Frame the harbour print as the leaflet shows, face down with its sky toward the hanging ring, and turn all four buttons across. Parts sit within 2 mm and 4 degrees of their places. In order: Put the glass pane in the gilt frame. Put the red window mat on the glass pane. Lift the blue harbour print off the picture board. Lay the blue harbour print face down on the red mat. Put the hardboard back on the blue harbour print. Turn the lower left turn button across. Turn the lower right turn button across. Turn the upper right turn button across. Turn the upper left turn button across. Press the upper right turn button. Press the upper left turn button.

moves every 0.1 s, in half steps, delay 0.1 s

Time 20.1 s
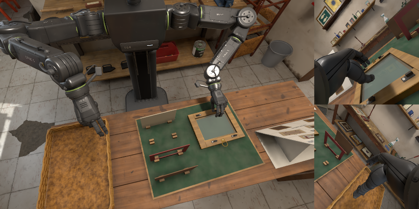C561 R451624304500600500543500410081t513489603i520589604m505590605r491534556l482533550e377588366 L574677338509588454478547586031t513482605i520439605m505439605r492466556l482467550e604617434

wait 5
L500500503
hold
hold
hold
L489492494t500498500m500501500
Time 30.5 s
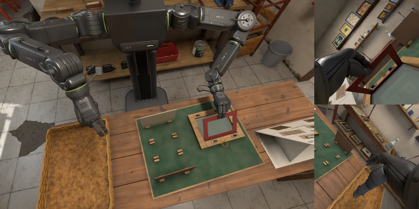C561 R451624304500600500543500410081t513490603i520588605m505589605r491534556l482533550e377588366 L576672331517570430498571570000t513466604i519455605m505457606r491464547l481465543e604619432

R559540535497506500500t500512500i500488500m500488500 L491504506506500500500t500501500i500499500
R569546539497506500500t500511500i500489500m500488500 L490512510511500503500t500501500i500498500m500498500
R572550542497506497500t500512500i500489500m500488500e541496471 L490520513517500506500t500501500i500498500m500498500
R572550542497506497500t500514500i500489500m500488500 L490532518527500507500t500505500i500494500m500492500r500501501l500500501
R572550542497508497500t500512500i500495500m500488500 L491542523534500509500t500512499i500489500m500487499l500500502
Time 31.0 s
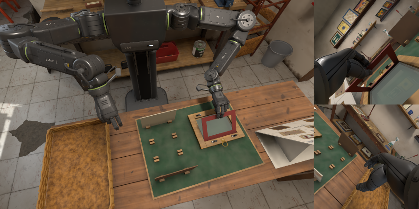C561 R464633311500600498539498408051t513507605i520569606m505571605r491534556l482533550e383588361 L575674332516574435497567574003t513469605i519452605m505455606r491464547l481465543e604619432

R572550542496508499500t500504500i500495500m500495500 L493546524532500507500t500513499i500486500m500486499r500502505l501502504
R572548542496508499500t500503500i500497500m500496500 L493544521525500506500i501491500r500501504l501503504
R572548542497506497500 L493538518516500504500t500505500l501502504
R572548542497506497500t501514497i499493498m500492498r500500498l501500498e577506470 L494530517510500502500r500500504l500500503
R572550542497506497500t500502500i500498500m500499500r500500499l501500500e582502473 L494518520
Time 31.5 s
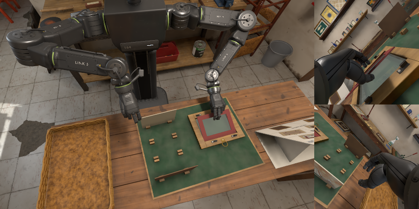C561 R480644319501600496533495406031t513517605i520560606m505561605r491534556l482533550e396589354 L573684337512586451494550586030t513482604i520439605m505440605r491466552l482467547e604618431

R572550542497506500500i500501500r500499500e591492478 L493508524503500500500r500501502l500500502
R572548542496506499500r500500501l500500501e596488484 L493504527r500500502
R567546540496508499500e601484491 L493502524
R556538535e585492495 L496500513
R542530526499504499500e564502496 L499500499
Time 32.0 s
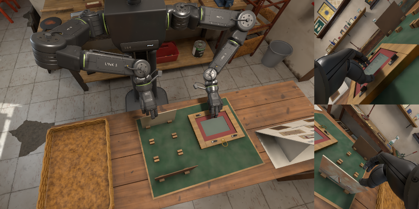C561 R496655328502600493529493404028t513519605i520560605m505560605r492534556l482533550e416587350 L572687341511588453493548588031t513482604i520439605m505439605r491466555l482467550e604619433

R522518514 L502498484
L503492477
L503472480
R497498503 L500452489
L499444496
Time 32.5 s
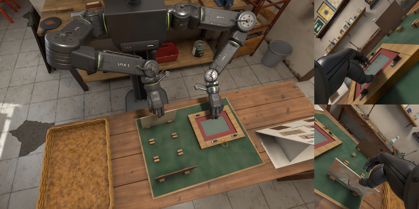C561 R502659331502600493527492404028t513519605i520560605m505560605r492534556l482533550e424587349 L573686339511588453493548588031t513482604i520439605m505439605r491466556l482467550e604619432

L499450501
L499466501
hold
hold
hold
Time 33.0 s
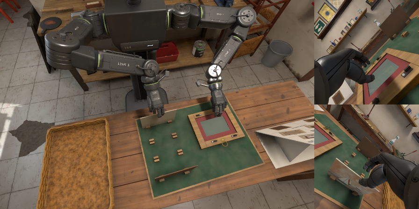C561 R502659331502600492527492404028t513519605i520560605m505560605r492534556l482533550e424587349 L573677338511588453493548588031t513482604i520439605m505439605r491466556l482467550e604617436

hold
hold
hold
L496498501
R494498500 L494496500
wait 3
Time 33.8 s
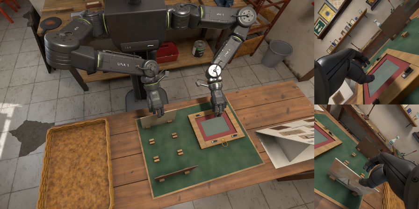C561 R501659331502600493527492404028t513519605i520560605m505560605r492534556l482533550e424587349 L573677338511588453493548588031t513482604i520439605m505439605r491466556l482467550e604617436

hold
R499508501t500506500i500495500m500495500 Lt500504500i500496500m500496500
R499520501
R497536503t500506500i500495500m500495500 Lt500503500
R500546503500502500500t500505500i500495500m500495500
R500540503t500504500i500495500m500495500
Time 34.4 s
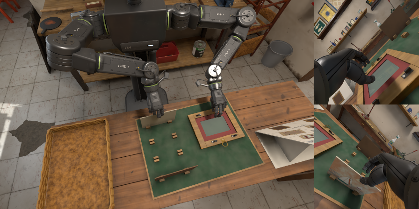C561 R501662331502600493527492404018t513524605i520555605m505555605r492534556l482533550e425589349 L573677338511588453493548588038t513486604i520435605m505436605r491466556l482467550e604617436

R500528503t500505500i500495500m500495500
Rt500505500i500495500m500495500
Rt500505500i500495500m500495500
Rt500505500i500495500m500495500
Rt500505500i500494500m500494500
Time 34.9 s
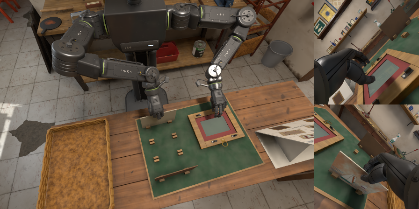C561 R502668331502600493526492404004t513531605i520548606m505548606r492534556l482533550e426593347 L573677338511588453493548588038t513486604i520435605m505435605r491466556l482467550e604617436

Rt500502499i500497499m500499499
Rt501515494i499494497m499494496r500500499l500500499
Rt503528485i497489493m499488492r500500497l500500498 L497496500500500503500
Rt505534479i496484492m499484490l501500498 L496492499503498506500
Ri496484492l501500498 L494486494506496511500
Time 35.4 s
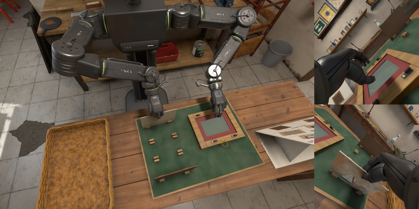C561 R502668331502600493526492404000t513534604i520545605m504545605r492534555l482533550e426593347 L573677338511588453493548588038t513486604i520435605m505435605r491466556l482467550e604617436

Rt505531481i496483492r500500498l501501498 L492478491510492518500
R497492503i496483491m500483490r500500498 L492472486512488527500
R497482503r500500498l500500498 L490466484517486534500
R499460501e496472507 L489462483518484536500
R499440501501500499500t505531481m499484490r500500498l500500498e491460511 L487458481519484537500
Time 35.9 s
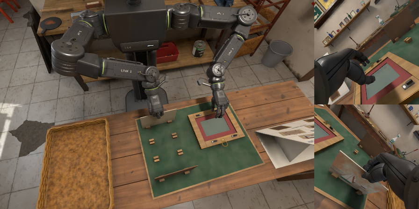C561 R502667331502600493526492404000t513535604i521545605m504545605r492534551l482534547e426593348 L571673335500592460480539590038t513486604i520435605m505435605r491466556l482467550e604616434

R500432497506504494500 L489460480519484537500
R502436490511510489500 L489460480518484538500
R503450480520516483500r500501498l500501498 L490462482518484538500
R506462475526520478500 L489460483518484538500
R509470472530522473500 L487462481519484540500
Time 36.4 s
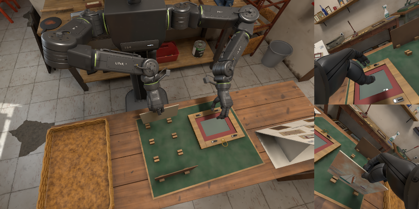C561 R502655330507600498521497402000t513535604i521545605m506545605r492534549l482534544e422586349 L569664331477593472461518590038t513486604i520435605m505435605r491466556l482467550e604613431

R509472472531522472500 L487462481519484540500
R509472472531522472500r500501499l500501499 L490462482519484537500
R509474472530522471500 L489462483519484537500
R509474472530524471500 L489462483519484537500
R507474473531524472500 L489462483518484538500
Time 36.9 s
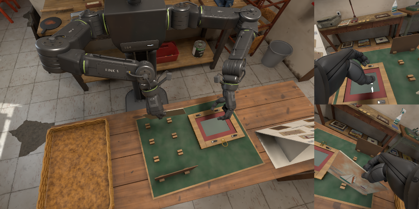C561 R506648324528594519506518402000t513535604i521545605m506545605r492535547l482535543e417591348 L566656327453586481449491585038t513486604i520435605m505435605r491466556l482467550e604611426

R507474473531524472500e492518497 L489464483518484538500e496484473
R507474473531524472500 L489464483518484538500
R507474473530524471500 L489464483518484538500
R507476473530524471500 L489464483519484537500
R509476475529524472500 L486464483519484537500
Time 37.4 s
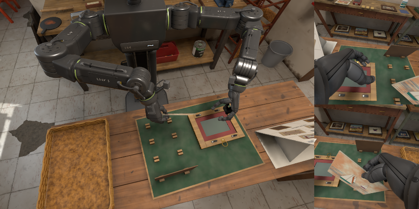C561 R509643318551579533494541409000t513535604i521545605m506545605r492535547l482535542e414595347 L564648323431571484445464575038t513486604i520435605m505435605r491466556l482467550e603608421

R509476475530522473500 L486464483519484537500
R509476475531522472500 L487466484519484540500
R509476475531524472500 L487466484518484538500
R509476475531524472500 L487466484518484538500
R509478475530524471500 L487466484518484538500
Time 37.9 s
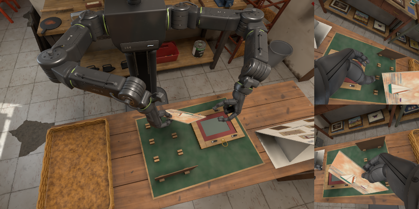C561 R512637312572558539490563423000t513535604i521545605m506545605r492535547l482535542e414601346 L561640319415550484452438562038t513486604i520435605m505435605r491466556l482467550e601607416

R510476476530524471500 L487464484518484538500
R509478477531524472500 L486464486518484538500
R509476477531524472500 L486466486519484537500
R509476477531524472500 L486468486519484537500
R510478479529522472500 L486470486518484536500
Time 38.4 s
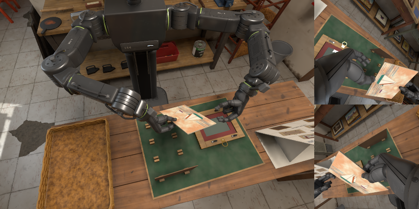C561 R515631306588532535493581442000t513535604i521545605m506545605r492535547l482535542e414606346 L558632314406526478466418546038t513486604i520435605m505435605r491466556l482467550e600607411

R510478479529522472500e507516499 L489472489514486531500e494496486
R509482483523518478500 L490478493511490523500
R506486489517514483500 L493484496507494516500
R501492496510508490500
hold
